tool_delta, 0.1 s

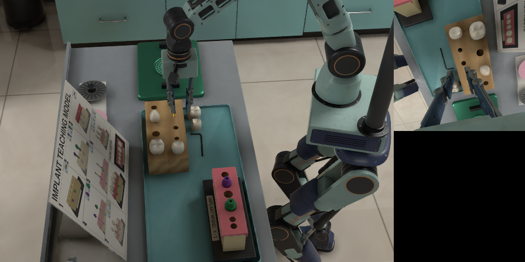R -50 1164 1264, -1 100 0, -100 -1 -10, 31. Camera 1318, 0 71 71, 100 0 0

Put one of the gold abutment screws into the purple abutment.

R464511520500499500500
